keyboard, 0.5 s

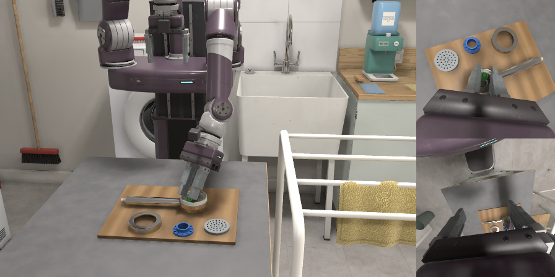R -121 238 1246, 0 100 0, 99 0 -11, 94. L -55 513 931, -35 81 -48, -81 0 59, 23. Base. Camera 574, 0 37 93, 100 1 0

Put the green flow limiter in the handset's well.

L> f3 x13
